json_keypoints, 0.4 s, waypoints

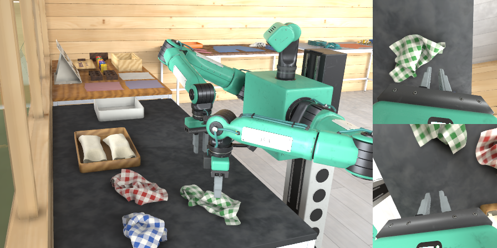R 433 84 109, 0 0 -100, 100 3 0, 23. L 487 371 100, 0 -1 -100, 36 93 -1, 19. Base. Camera 896 1266 649, -31 -89 -33, -95 32 2
{"right": {"points": [433.5, 83.9, 228.9, 411.4, 82.9, 109.0, 454.6, 84.2, 108.8]}, "left": {"points": [486.1, 372.4, 219.9, 493.7, 389.5, 99.7, 479.5, 352.9, 100.0]}, "base": [0.0, 0.0, 0.000]}

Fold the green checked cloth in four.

{"right": {"points": [418.3, 226.0, 163.2, 397.7, 219.1, 43.2, 438.5, 233.3, 43.2]}, "left": {"points": [475.5, 387.8, 172.7, 481.8, 405.7, 52.6, 471.1, 368.0, 52.8]}, "base": [0.0, 0.2, 0.001]}
